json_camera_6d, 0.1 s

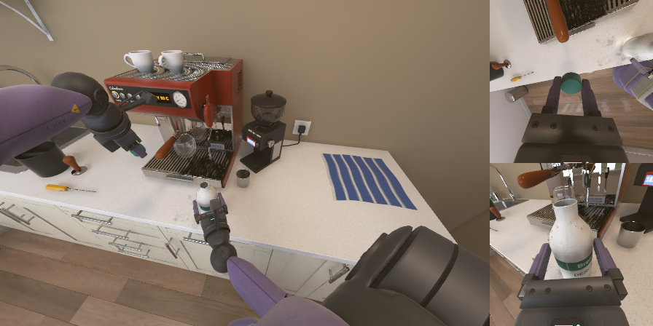R -116 119 516, -37 -59 72, 93 -25 28, 68. L -279 -37 421, -11 40 91, 77 62 -18, 31. Camera 543, 0 -75 -67
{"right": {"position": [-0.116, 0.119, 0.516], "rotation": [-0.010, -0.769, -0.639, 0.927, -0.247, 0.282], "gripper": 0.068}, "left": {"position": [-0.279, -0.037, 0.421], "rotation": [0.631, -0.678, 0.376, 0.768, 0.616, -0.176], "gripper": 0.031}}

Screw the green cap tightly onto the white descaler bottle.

{"right": {"position": [-0.122, 0.112, 0.528], "rotation": [-0.012, -0.771, -0.637, 0.927, -0.247, 0.282], "gripper": 0.068}, "left": {"position": [-0.279, -0.037, 0.421], "rotation": [0.631, -0.678, 0.376, 0.767, 0.616, -0.177], "gripper": 0.000}}
